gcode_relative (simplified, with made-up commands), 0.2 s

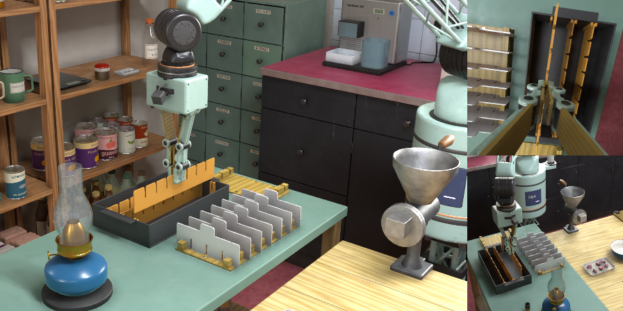R 801 -400 123, 1 0 -100, 2 -100 0, 2. Camera 1943 627 747, -75 -56 -35, -61 79 3

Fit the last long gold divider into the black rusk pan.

G91 G1 X-0.3 Y-0.5 Z-1.9 A0.1 B0.3 C0.5 S0.0
